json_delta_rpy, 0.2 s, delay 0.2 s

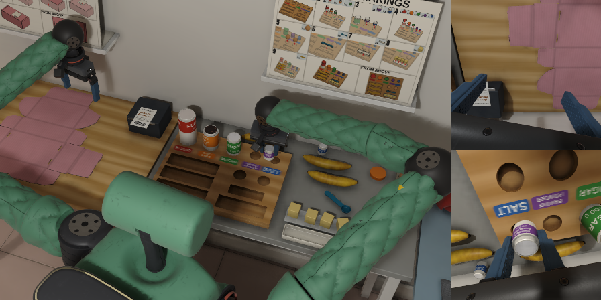R 689 50 99, 19 4 -98, -24 97 -1, 34. L 480 617 243, 0 0 -100, 0 100 0, 110. Camera -393 -442 1359, 58 35 -73, 52 -85 1

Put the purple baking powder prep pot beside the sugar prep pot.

{"right": {"position": {"x": 3.6, "y": 13.9, "z": -12.8}, "grip": 0.00}}
